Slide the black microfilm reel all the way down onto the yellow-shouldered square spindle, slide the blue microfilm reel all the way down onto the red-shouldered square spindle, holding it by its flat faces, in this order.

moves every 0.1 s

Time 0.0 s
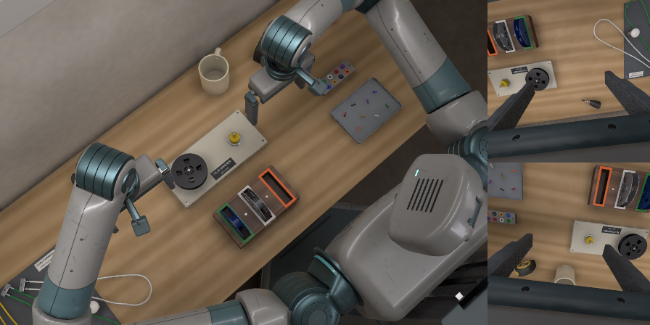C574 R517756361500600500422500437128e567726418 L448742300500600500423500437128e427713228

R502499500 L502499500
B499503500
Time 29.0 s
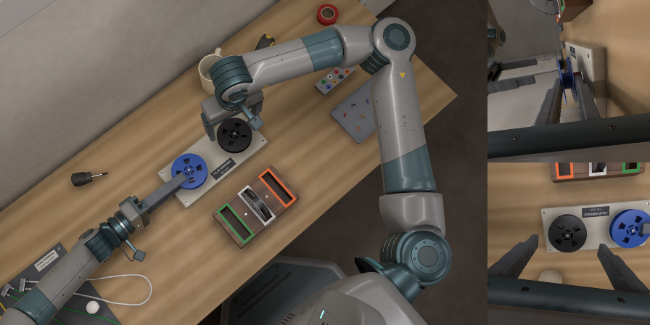C574 R493783357500600500411500454108e573728381 L461803329574515566489599490023e384745220

L502500500499501501507
L502497500
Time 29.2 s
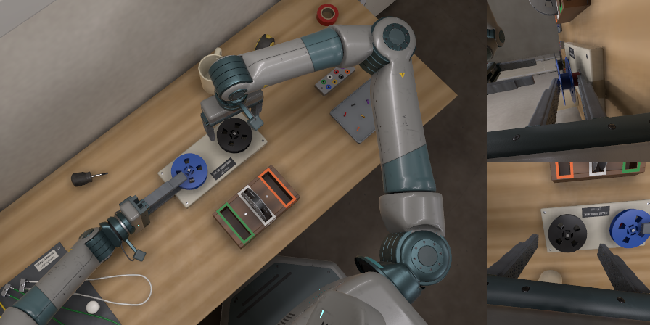C574 R492783357500600500411500454108e573728381 L461803329574516565488599490033e385744221

L501497499500500501500
L497497495
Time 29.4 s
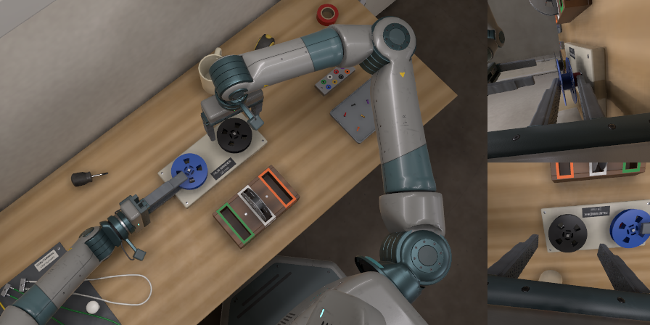C574 R493783357500600500411500454108e573728381 L462803329574516565488599489030e385744221

L491497491
L485496486
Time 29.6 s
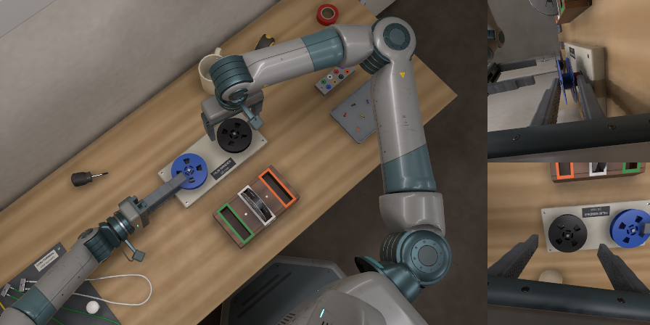C574 R493783357500600500411500454108e573728381 L460803328574516565488599489030e384743219

L480493481
L474485476e495488469
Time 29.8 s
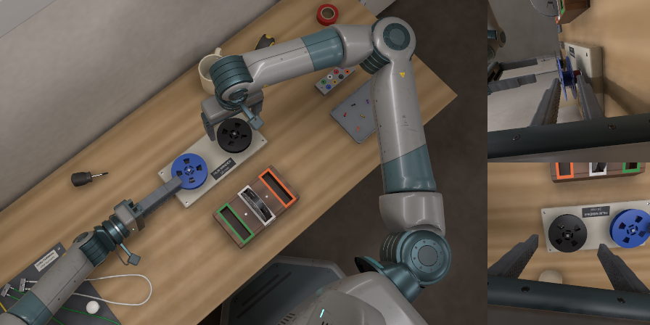C574 R493783357500600500411500454108e573728381 L457802326574516565488599490030e384741217

L470475472e495488459
L472459475
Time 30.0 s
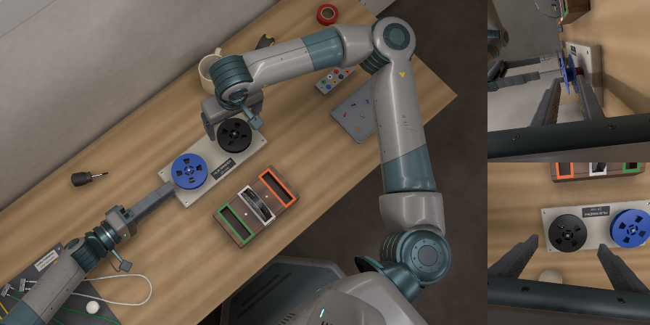C574 R493783357500600500411500454108e573728381 L454800323574516565488599489030e383739210

L478446480
L486443486
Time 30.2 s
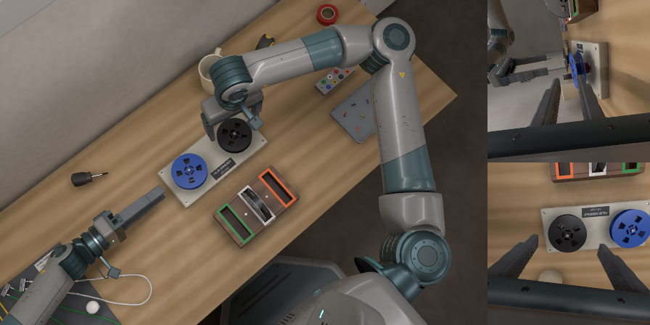C574 R492783357500600500411500454108e573728381 L448791318574516565488599490030e383735203

L491450490
L495467493
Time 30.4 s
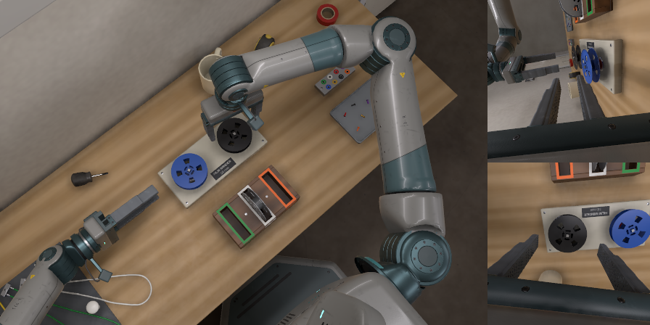C574 R493783357500600500411500454108e573728381 L446782316574516565488599489030e383729199

hold
hold
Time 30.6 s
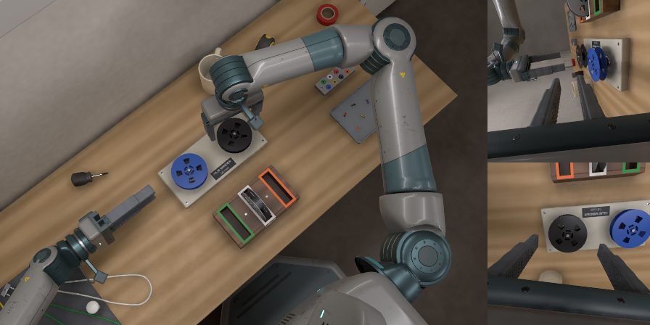C574 R493783357500600500411500454108e573728381 L446779315574516565487599489030e383726198

hold
L501498500
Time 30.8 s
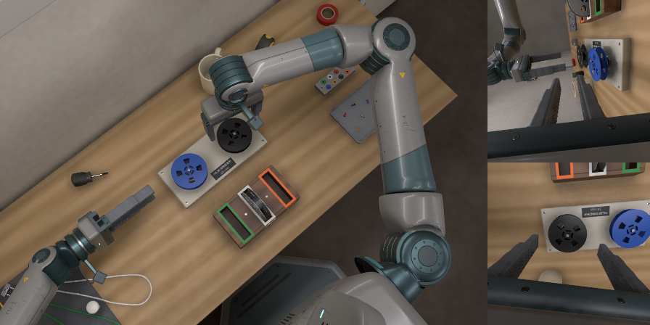C574 R492783357500600500411500454108e573728381 L446778315574516565488599489030e383726198

hold
hold
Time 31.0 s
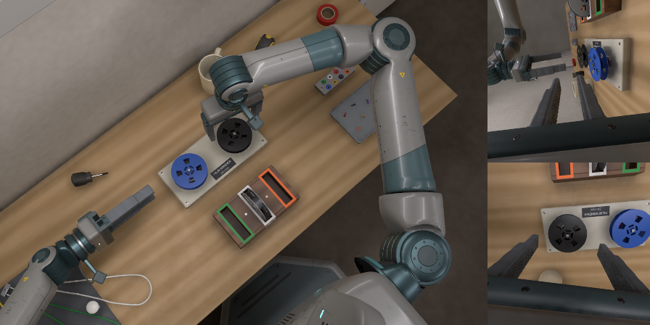C574 R492783357500600500411500454108e573728381 L446778315574516565488599489030e383726198

hold
hold
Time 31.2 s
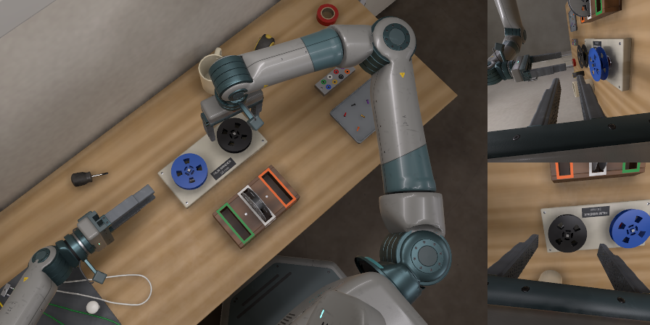C574 R492783357500600500411500454108e573728381 L446778315574516565488599490030e383726198

hold
hold
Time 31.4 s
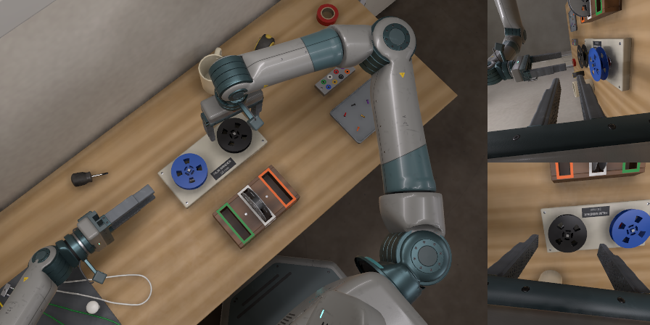C574 R492783357500600500411500454108e573728381 L446778315574516565488599490030e383726198

done
